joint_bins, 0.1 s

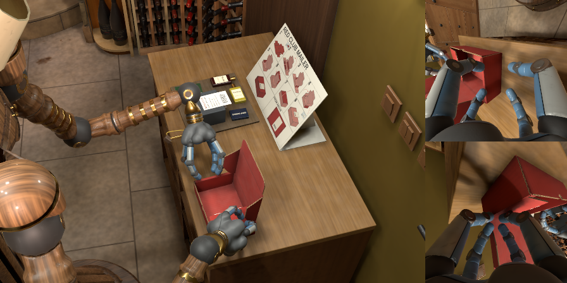R joints 92 38 -116 122 34 -50 -30, 627 -142 889, 62 47 -63, 14 73 67, 22, tips 0 -21 179, 19 3 178, 0 20 179, -19 -2 178. L joints 52 21 -57 96 63 -99 -30, 608 118 859, -6 -69 -72, -66 57 -49, 78, tips 0 49 179, 49 1 179, -1 -48 178, -49 0 179. Torso joints 411. Base. Camera 224 -901 2329, 24 59 -77, 93 -38 0

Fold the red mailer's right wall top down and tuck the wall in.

125 122 126 131 108 115 134 28 128 128 128 128 128 128 128 128 128 127 128 128 128 128 128 128 128 128 128 102 128 128 128 128 127 128 128 128 128 128 128 128 128 128 128 128
